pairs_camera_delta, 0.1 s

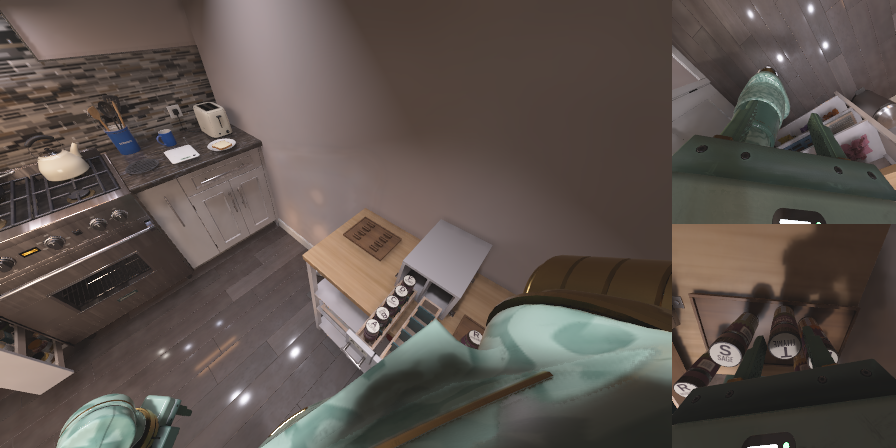R 567 351 623, 0 72 69, 90 31 -32, 51. L -336 445 465, 0 70 71, 6 -71 70, 71. Base. Head -31 45. Camera 1661, 0 -71 -70

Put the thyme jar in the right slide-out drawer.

R: position x=+0 y=+0 z=+0 grip=-18 | L: position x=+0 y=+0 z=+0 | base forward=+0 left=+0 turn_left=+0.0 | head pan=+0.1 tilt=+0.0
